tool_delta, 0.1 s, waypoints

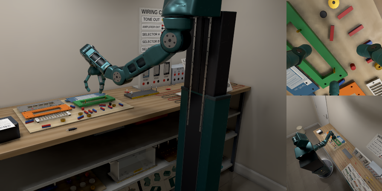R -270 384 1365, 1 100 -1, -46 0 -89, 82, tips 0 -49 152, 43 25 152, -42 24 153. Base. Camera 503, 1 29 96, 100 -2 0

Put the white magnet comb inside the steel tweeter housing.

R500500499500500500501t500500500i500500500m500500500 B585501519
